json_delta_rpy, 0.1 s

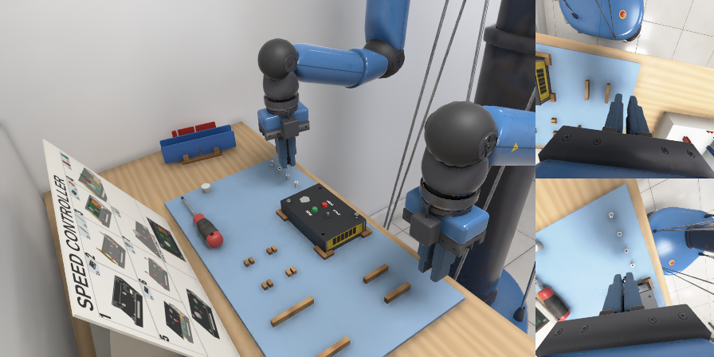R 393 -177 90, 0 0 -100, -98 22 0, 8. L 391 213 95, 0 0 -100, 1 100 0, 12. Camera 773 460 566, -37 -73 -57, -85 52 -10

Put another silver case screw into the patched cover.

{"right": {"position": {"x": 4.3, "y": 14.8, "z": -0.1}, "rotation": {"roll": 0.1, "pitch": 0.0, "yaw": 9.1}, "grip": 0.00}}
